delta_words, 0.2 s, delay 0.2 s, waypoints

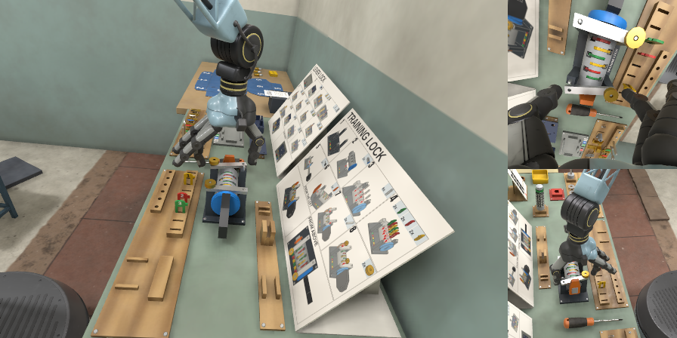R -22 383 626, 0 100 0, -97 0 -24, 109, tips 0 -67 176, 30 124 157, 0 65 178, -30 124 157. Camera 487, 7 54 84, 99 -12 0

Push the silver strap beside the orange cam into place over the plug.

R left 4 down 12 tipaway 0 open 1t500500500i500500500m500500500r500500500
